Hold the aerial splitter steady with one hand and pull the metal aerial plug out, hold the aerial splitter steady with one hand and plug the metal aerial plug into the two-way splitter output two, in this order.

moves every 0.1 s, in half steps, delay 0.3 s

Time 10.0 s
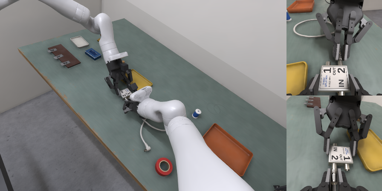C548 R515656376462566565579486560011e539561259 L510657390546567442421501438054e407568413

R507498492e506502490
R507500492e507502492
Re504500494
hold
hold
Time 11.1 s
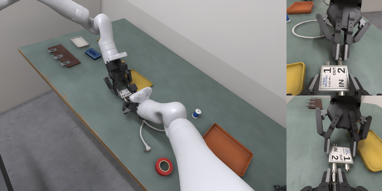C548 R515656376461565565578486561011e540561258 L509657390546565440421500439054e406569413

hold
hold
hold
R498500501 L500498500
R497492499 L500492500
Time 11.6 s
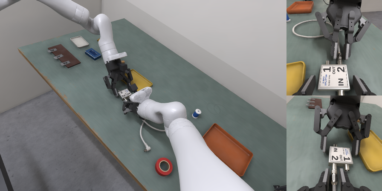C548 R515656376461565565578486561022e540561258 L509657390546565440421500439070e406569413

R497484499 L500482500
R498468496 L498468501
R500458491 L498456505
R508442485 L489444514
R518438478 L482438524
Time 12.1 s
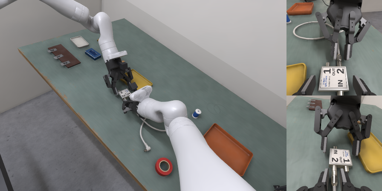C548 R515653376461565565578486561021e540560258 L509654390546565440421500439070e406568413

R523442478 L481442526
R519454480 L485452520
R513466485 L489466514
R509474491 L491474513
R503488496
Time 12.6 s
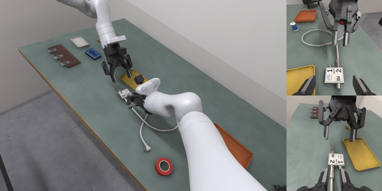C548 R518638371461565565578486560021e537549251 L505639395546565440421500439070e401560412

R504498498 L498498501
R502502499
R500500500 L500500500
hold
hold
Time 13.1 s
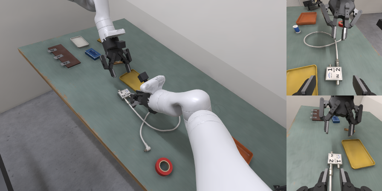C548 R520633369461565565578486561021e536546248 L503634397546565440421500439070e399558411

hold
hold
hold
hold
hold
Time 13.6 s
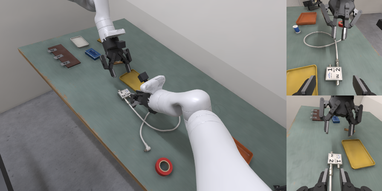C548 R520633369461565565578486561022e537546248 L503634397546565440421500439070e400558411

hold
hold
hold
hold
hold
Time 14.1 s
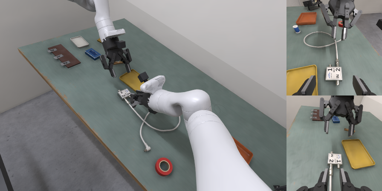C548 R520633369461565565578486561022e537546248 L504634397546565440421500439070e400558411

done
